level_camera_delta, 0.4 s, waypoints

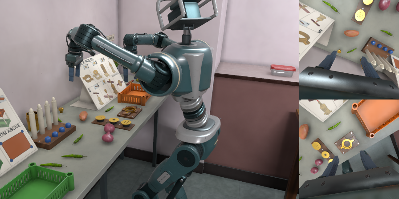R -90 436 1446, 0 100 1, 65 -1 76, 66. L -373 406 1346, -11 99 2, -11 0 -99, 76. Base. Camera 642, 1 36 93, 100 -3 0

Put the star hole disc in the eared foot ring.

R440543381499516501500 L378531412500467510500 B500500500
